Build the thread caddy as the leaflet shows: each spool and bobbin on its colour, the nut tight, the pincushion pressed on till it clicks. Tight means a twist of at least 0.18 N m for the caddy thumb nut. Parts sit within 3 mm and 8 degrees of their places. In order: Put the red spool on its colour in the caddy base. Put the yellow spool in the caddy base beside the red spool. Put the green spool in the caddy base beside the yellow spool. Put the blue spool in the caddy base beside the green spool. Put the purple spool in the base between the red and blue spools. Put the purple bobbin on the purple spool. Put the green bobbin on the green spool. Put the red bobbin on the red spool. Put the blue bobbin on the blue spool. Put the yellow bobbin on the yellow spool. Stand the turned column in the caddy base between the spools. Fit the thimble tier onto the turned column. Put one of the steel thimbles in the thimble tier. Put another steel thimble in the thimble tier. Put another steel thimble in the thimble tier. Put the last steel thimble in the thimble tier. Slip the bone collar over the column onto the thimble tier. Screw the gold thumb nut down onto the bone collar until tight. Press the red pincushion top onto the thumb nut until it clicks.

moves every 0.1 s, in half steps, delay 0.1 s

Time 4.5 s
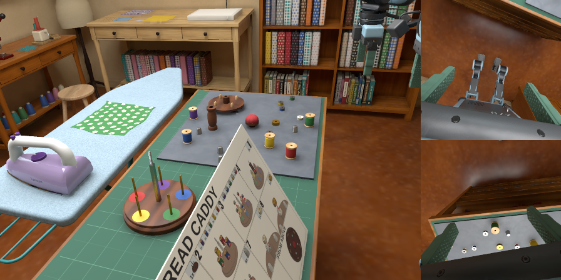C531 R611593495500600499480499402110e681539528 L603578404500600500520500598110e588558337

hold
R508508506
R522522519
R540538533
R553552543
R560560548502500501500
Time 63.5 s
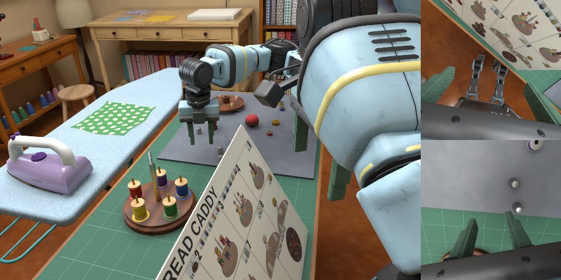C531 R489632464499600500600501500044e553584509 L535578349500600500483500599110e546557281

R565518566
R573520572
R572524569498500499494
R556526555
R540526539
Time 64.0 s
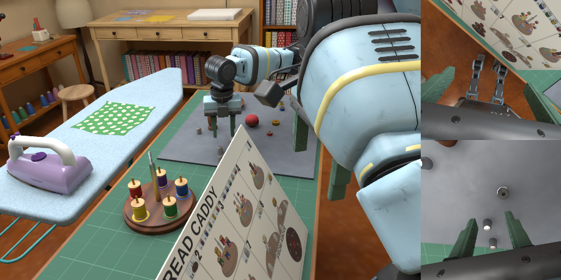C531 R507638481500600499600500500038e576592518 L535578349500600500483500599110e546557281

R520516520
R507506505
hold
hold
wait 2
R500516500502500501500
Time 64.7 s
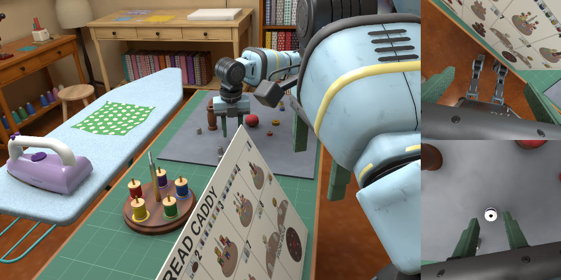C531 R510640485500600500600500500038e579594518 L535578349500600500483500599110e546557281

R500530500
R499532502
R500524500
R500512500
hold
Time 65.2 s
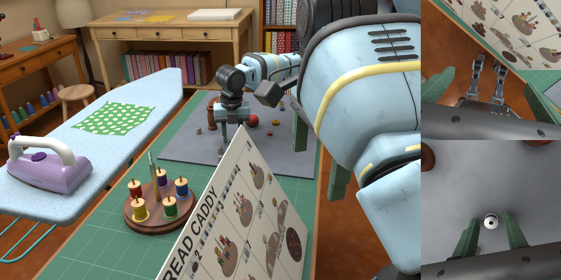C531 R510647485500600500600500500038e580594518 L535578349500600500483500599110e546557281

hold
R500500500500500500478
hold
hold
hold
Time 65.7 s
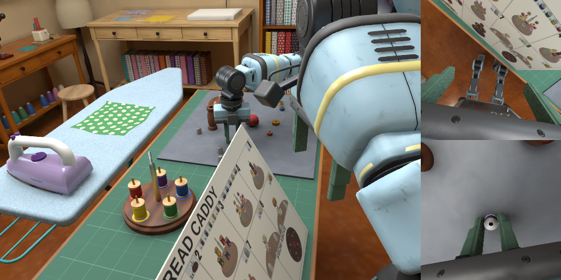C531 R510647485500600500600500500019e580594518 L535578349500600500483500599110e546557281

hold
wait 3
R497486497
R491470490
R472462470
R450462450
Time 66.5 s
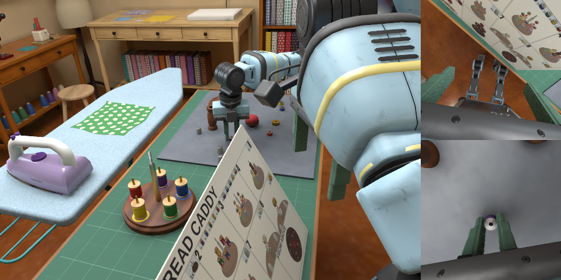C531 R508642482500600500600500500019e576593518 L535578349500600500483500599110e546557281

R437466435
R432468426e407468468
R431470424e408476462
R432474426e415476456
R440478437
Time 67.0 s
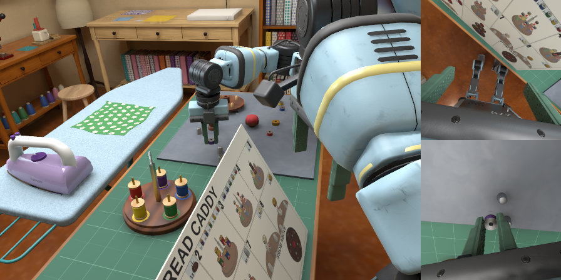C531 R490633463500600501600500500019e551584508 L535577349500600500483500599110e546557281

R452482446
R455482449
R449480447
R440476437
R432474426
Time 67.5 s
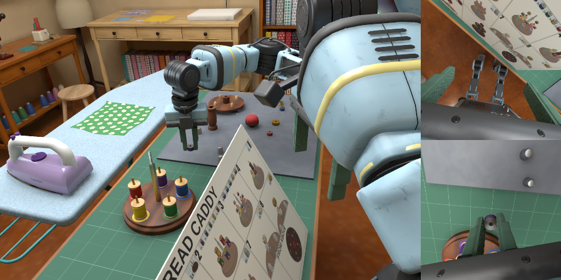C531 R475628447500600501600500500019e535578494 L535578349500600500483500599110e546557281

R429474423500498500500
R432478426e440488417
R445490441e455500432
R461502459
R480504480
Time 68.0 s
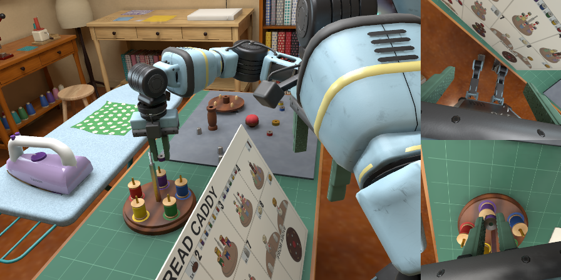C531 R460623429501600501600499501019e521575474 L535578349500600500483500599110e546557281

hold
hold
hold
hold
R499510502498502499500
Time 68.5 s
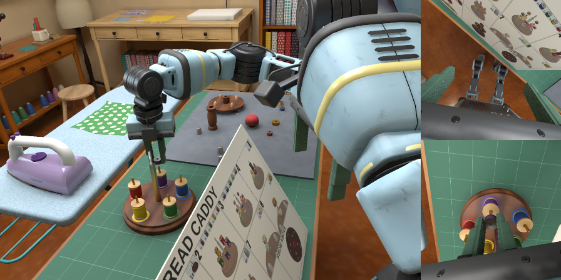C531 R459624429500600501600500501019e521575474 L535578349500600500483500599110e546557281

R499520502
R499520502
R498516499
R500518500
R500522500
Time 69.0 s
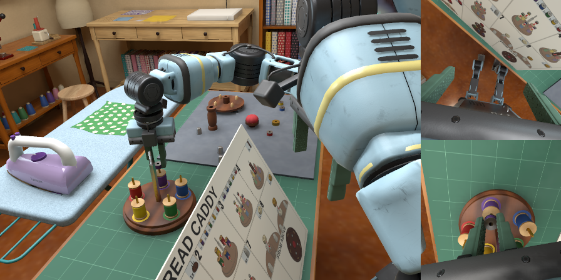C531 R459629429501600500600499500019e521577474 L535578349500600500483500599110e546557281

R500520500
R500516500
R500510500
hold
hold
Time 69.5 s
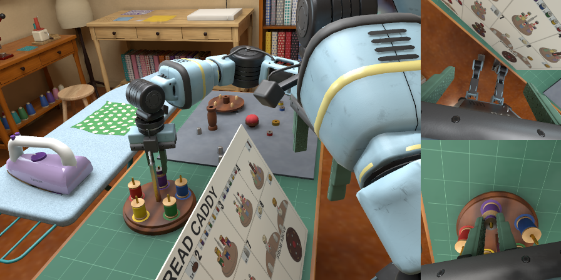C531 R459632429500600500600500500019e521579475 L535578349500600500483500599110e546557281

R500502500500498500515
hold
R500502500499500502500
hold
hold
R498498499
